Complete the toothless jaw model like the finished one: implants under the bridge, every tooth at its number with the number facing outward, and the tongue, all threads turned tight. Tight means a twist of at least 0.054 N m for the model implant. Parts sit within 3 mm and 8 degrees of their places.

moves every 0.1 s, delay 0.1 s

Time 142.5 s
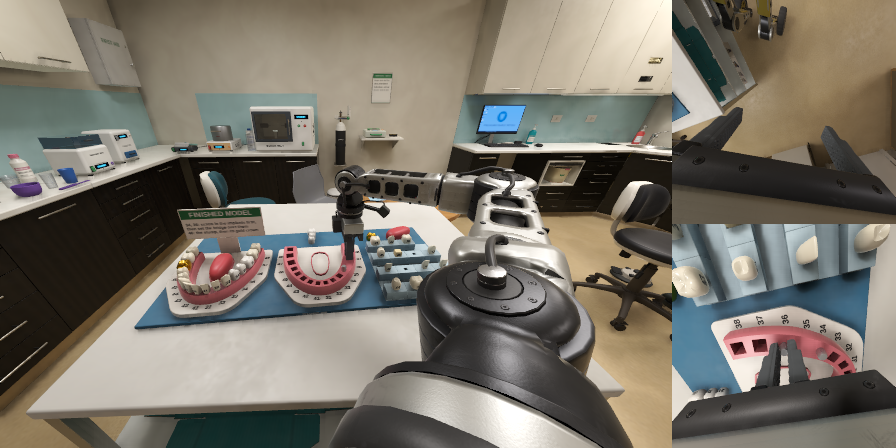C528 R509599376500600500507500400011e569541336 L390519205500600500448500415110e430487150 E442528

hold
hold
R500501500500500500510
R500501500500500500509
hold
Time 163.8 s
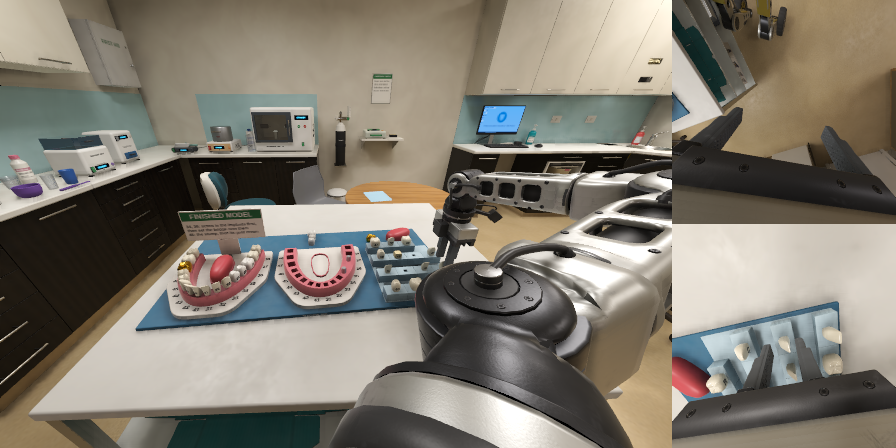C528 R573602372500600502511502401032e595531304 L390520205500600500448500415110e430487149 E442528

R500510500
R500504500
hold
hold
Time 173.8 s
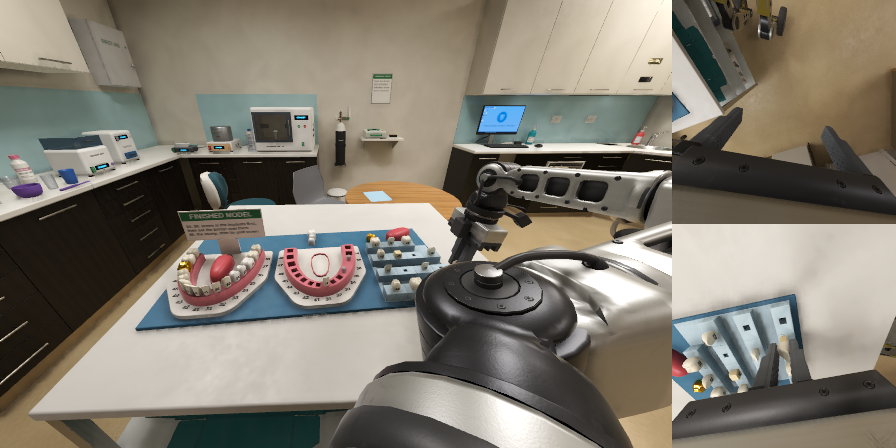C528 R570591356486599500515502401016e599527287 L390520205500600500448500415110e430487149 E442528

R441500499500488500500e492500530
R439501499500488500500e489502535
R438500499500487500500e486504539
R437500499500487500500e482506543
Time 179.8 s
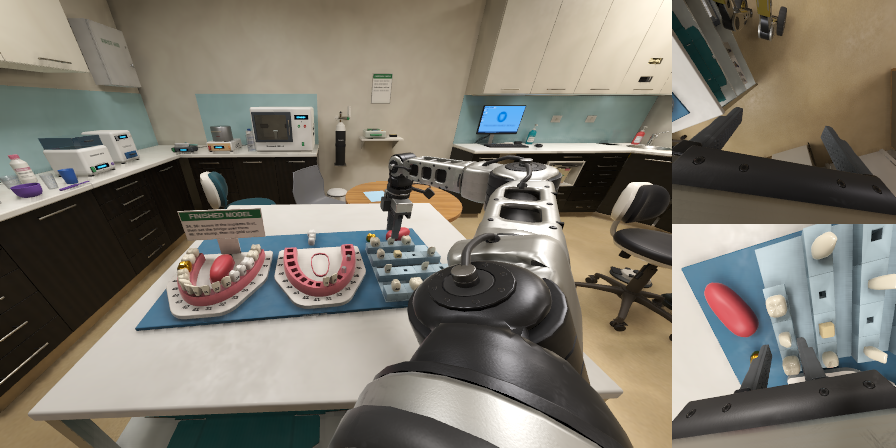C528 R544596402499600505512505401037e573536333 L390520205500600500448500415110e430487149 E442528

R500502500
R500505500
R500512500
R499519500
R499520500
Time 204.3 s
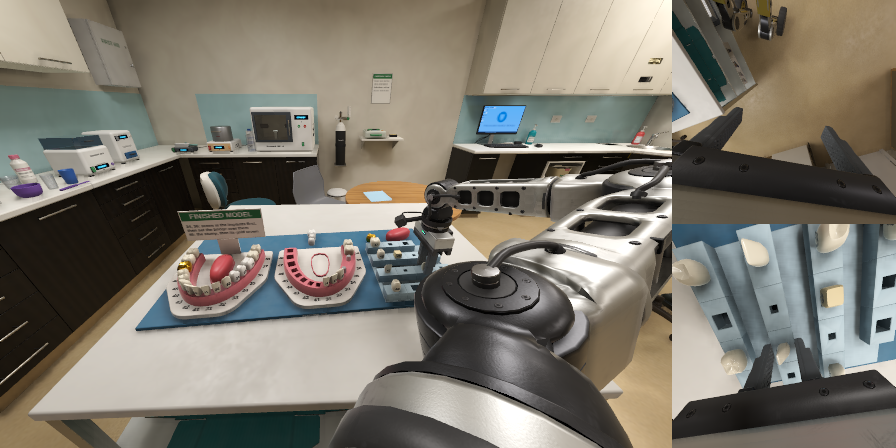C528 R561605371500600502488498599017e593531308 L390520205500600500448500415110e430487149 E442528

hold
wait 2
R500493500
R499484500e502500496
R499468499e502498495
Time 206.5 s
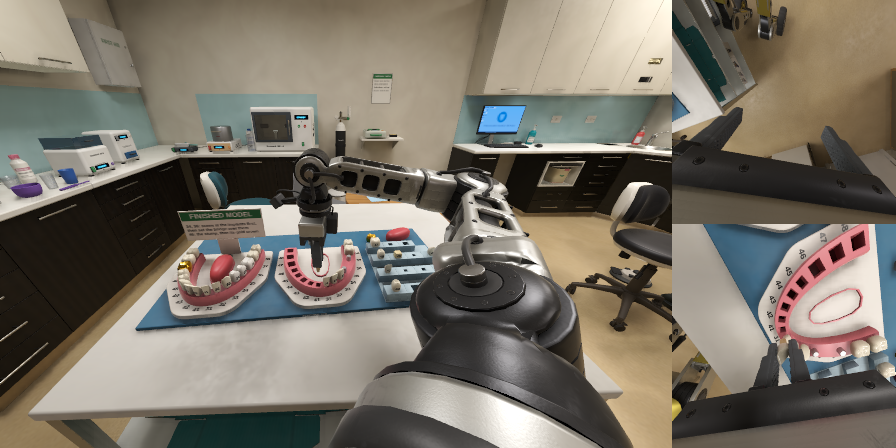C528 R489588351500600502507498600015e560543341 L390520205500600500448500415110e430487149 E442528

R500514500
hold
hold
R501500500
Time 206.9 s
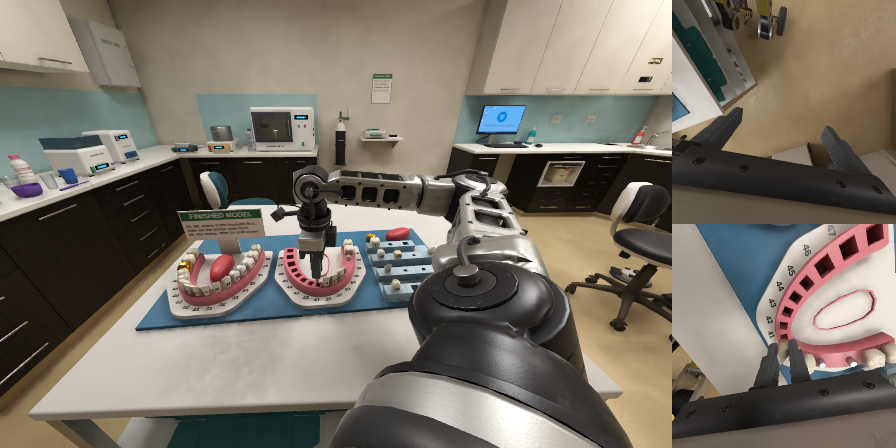C528 R489594351500600502508498600015e560543341 L390520205500600500448500415110e430487149 E442528

hold
hold
R500501501
R500504501
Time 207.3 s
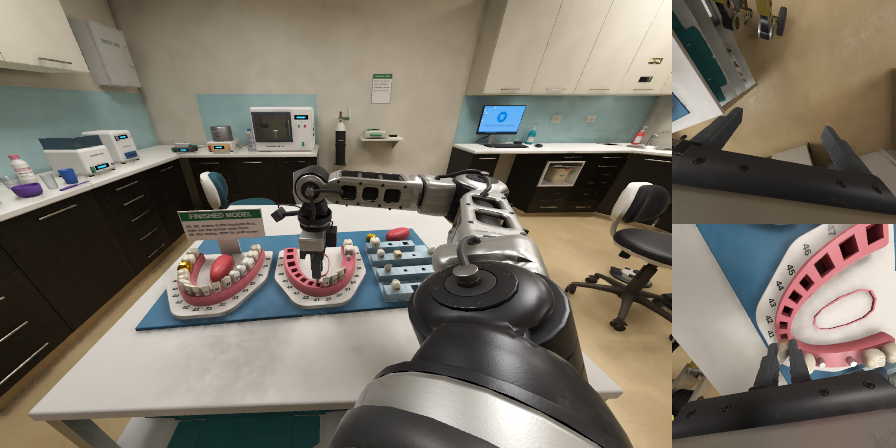C528 R489594351500600502508498600015e561543341 L390520205500600500448500415110e430487149 E442528

R500509500
R500514500
R500516500
R500515500
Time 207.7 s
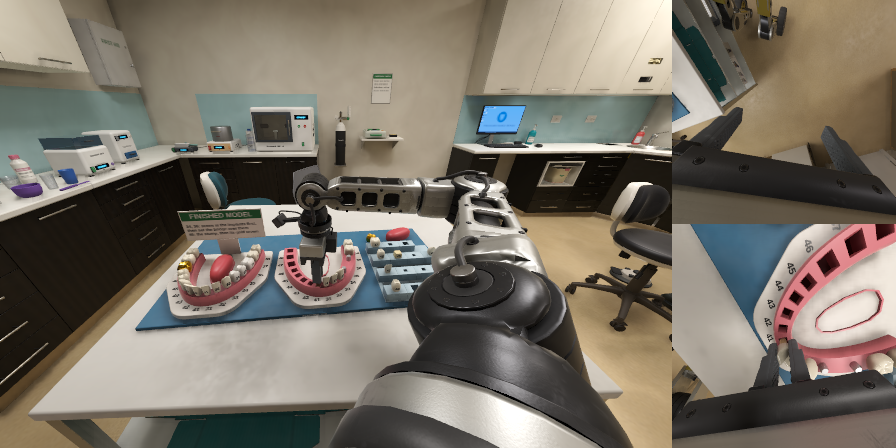C528 R489599351500600502508498600015e561544341 L390520205500600500448500415110e430487149 E442528

R500510500
R500505500
R500502500
R500501500
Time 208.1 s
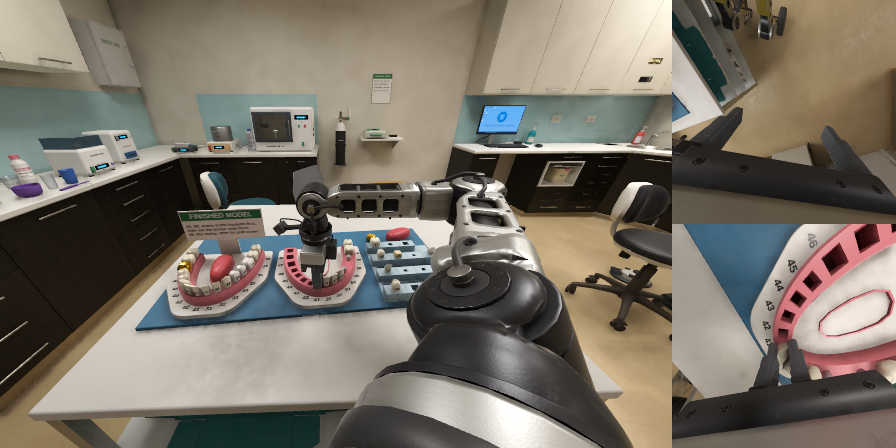C528 R489602351500600502508498600015e561544341 L390520205500600500448500415110e430487149 E442528

hold
hold
R500500500500500500510
R500500500500500500509
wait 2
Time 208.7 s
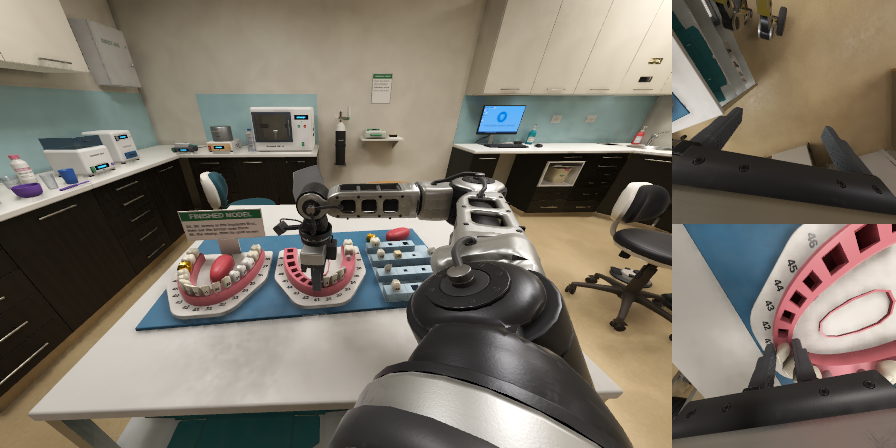C528 R489602351500600502508498600024e561544341 L390520205500600500448500415110e430487149 E442528

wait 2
R500494500
R500487500
R500476500
R502468501500500500510
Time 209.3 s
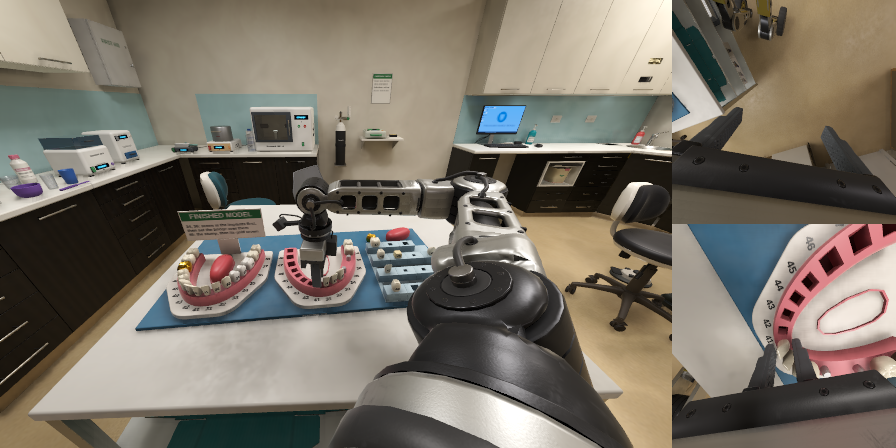C528 R489598351500600502508498600024e561544341 L390520205500600500448500415110e430487149 E442528

R510475503500499500500
R520487507500498499500
R535495513500496499500
R547499517499494500500e537480474
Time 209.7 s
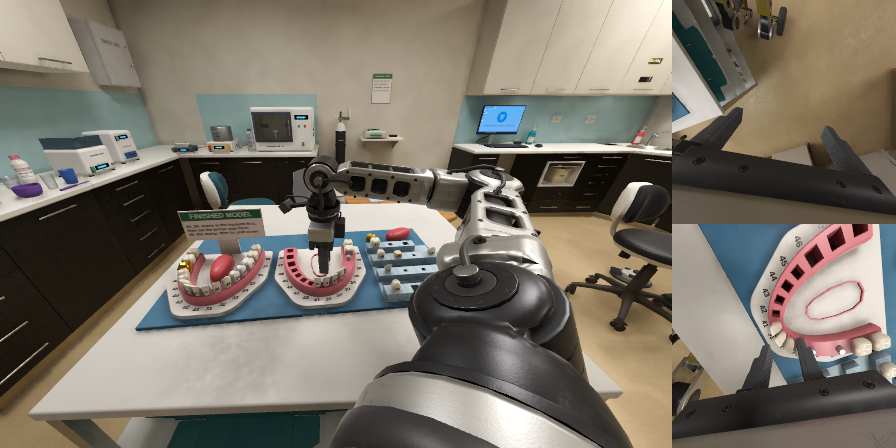C528 R498589354500600502504498600034e568539336 L390520205500600500448500415110e430487149 E442528

R555500519500493500500e539481468
R557500520500493500500e534481467
R556500520500493500500e527483469
R552500519500493500500
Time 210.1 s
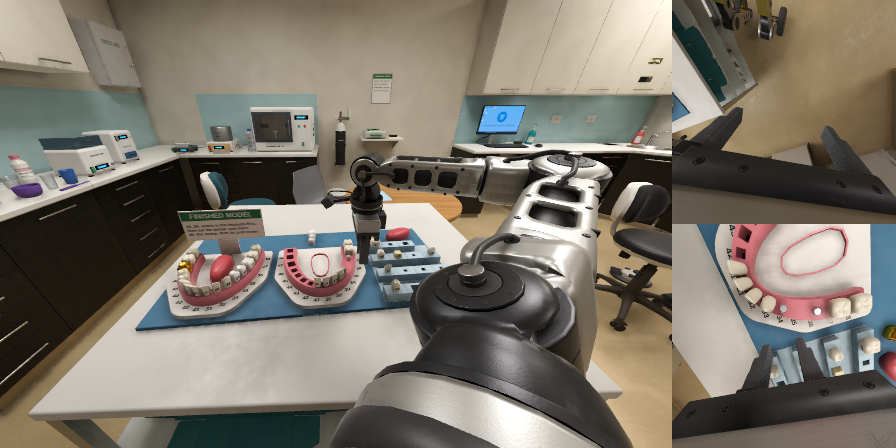C528 R519589362500600502495498600034e580532326 L390520205500600500448500415110e430487149 E442528

R540501514500495500500
R526504509500497500500
R512512505
R504518502
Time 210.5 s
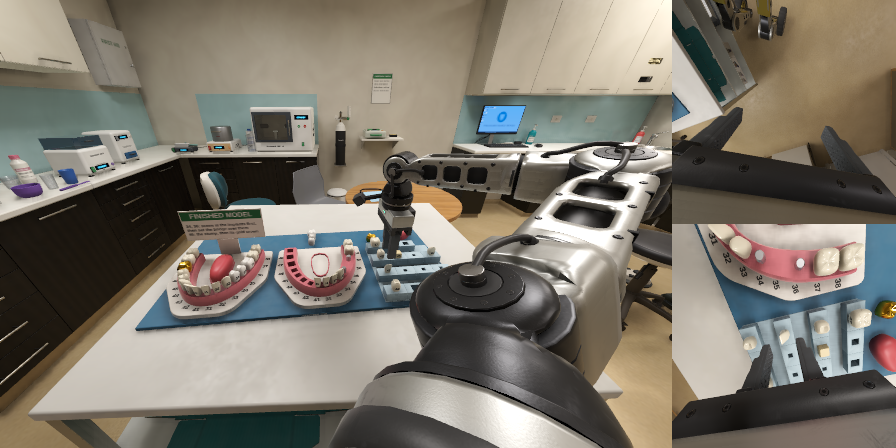C528 R534590368499600502489498599034e587528317 L390520205500600500448500415110e430487149 E442528

R500516500
R500510500
R500505500
hold
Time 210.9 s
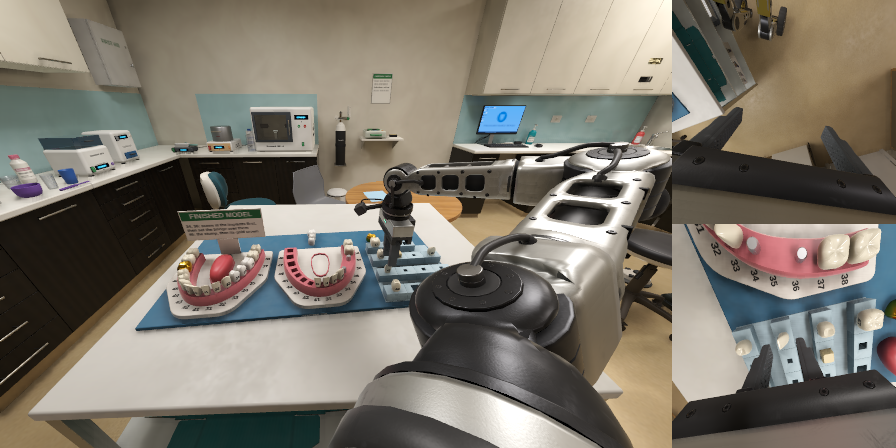C528 R535596368499600502489498599034e586528318 L390520205500600500448500415110e430487149 E442528

hold
hold
R500503500
R500508500
R500515500
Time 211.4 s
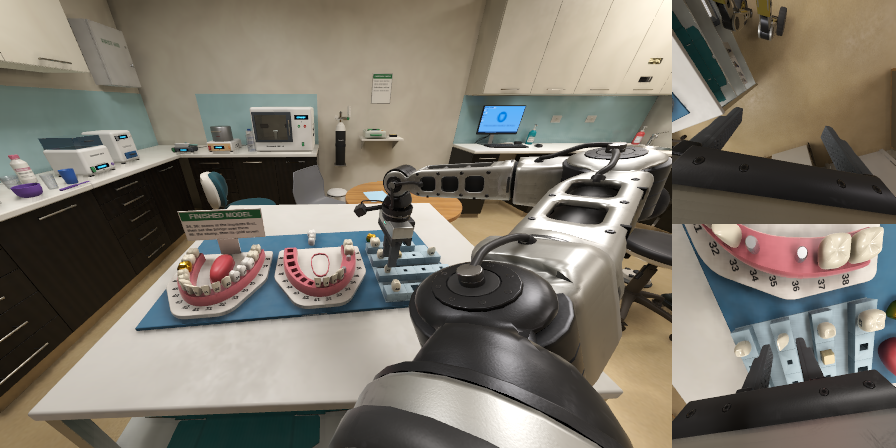C528 R535597368499600502489498599034e586528318 L390520205500600500448500415110e430487149 E442528

R500520500
R500517500
R500511500
R500505500
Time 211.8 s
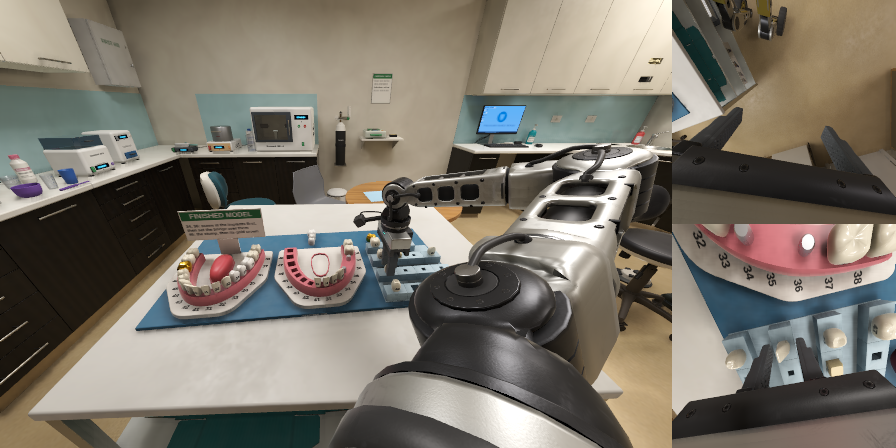C528 R535605368499600502489498599034e585529319 L390520205500600500448500415110e430487149 E442528

hold
hold
R500500500500500500467
hold
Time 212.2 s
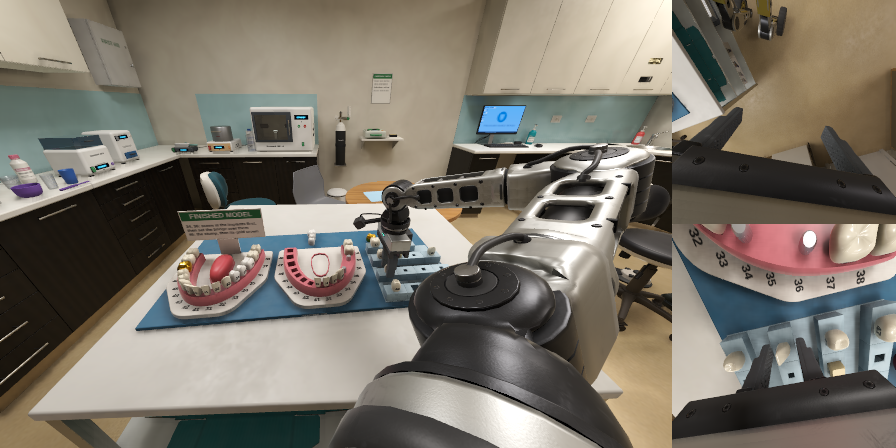C528 R535605368499600502489498599029e585529319 L390520205500600500448500415110e430487149 E442528

hold
hold
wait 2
R500494499
R500485499e503503497
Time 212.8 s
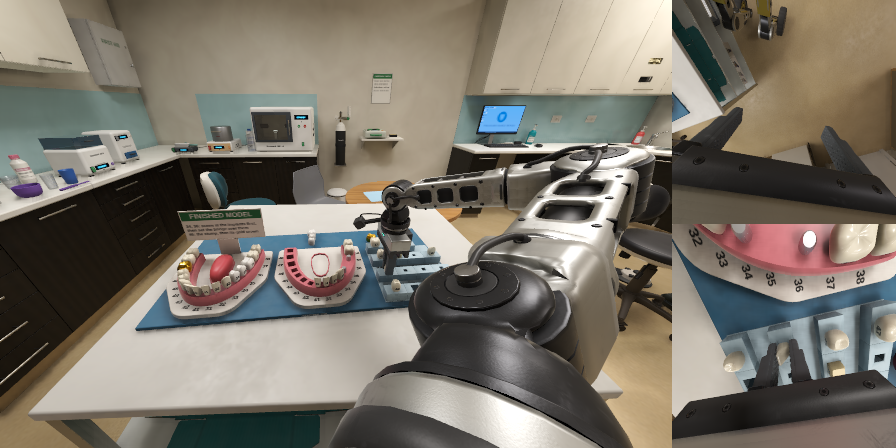C528 R535605368499600502489498599016e585529319 L390520205500600500448500415110e430487149 E442528

R499470500
R497459500
R488461497500503500500
R477470493500507499500
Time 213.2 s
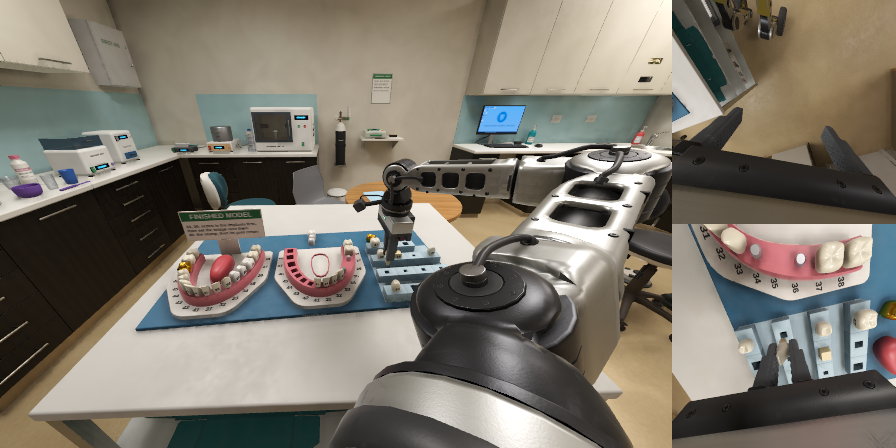C528 R534591368499600502490498599016e586529318 L390521205500600500448500415110e430487149 E442528

R461484488500512499500
R447495484500516500500
R441500483499518500500
R440500483500519501500
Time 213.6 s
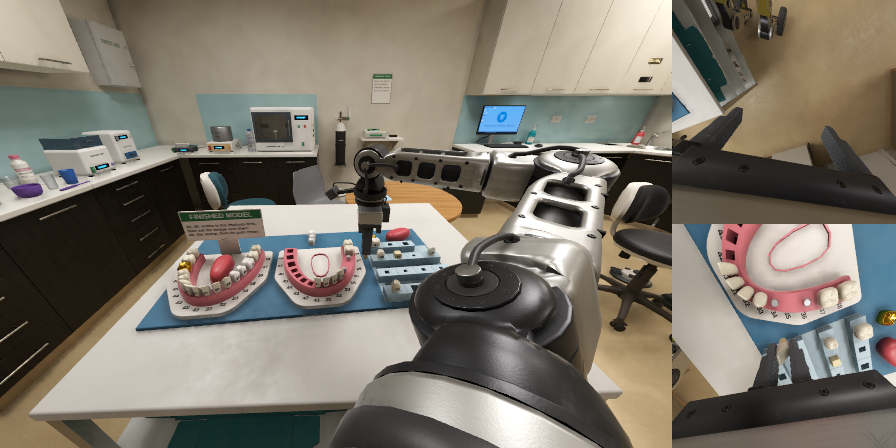C528 R515585362501600502509498600016e580531325 L390521205500600500448500415110e430487149 E442528

R440501482500519501500
R444501483500518500500
R456502487500514500500
R469505491500510500500
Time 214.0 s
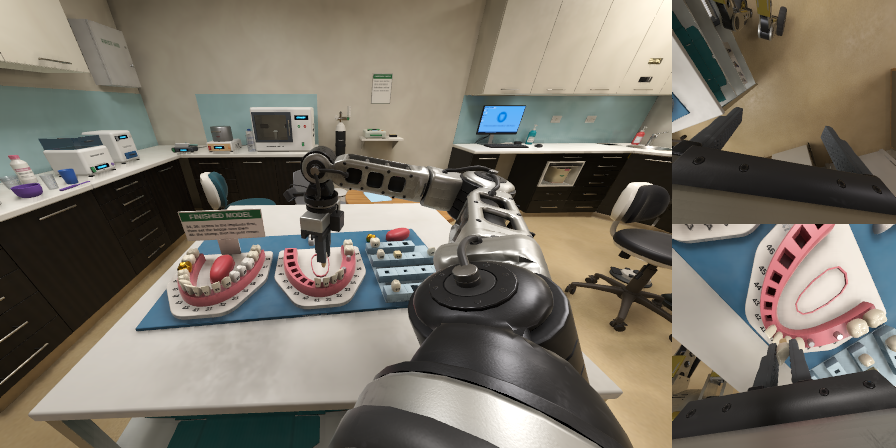C528 R490586354501600502535498594016e562542340 L390521205500600500448500415110e430487149 E442528

R484513495
R495520498500502501500
R500518500
R501512500
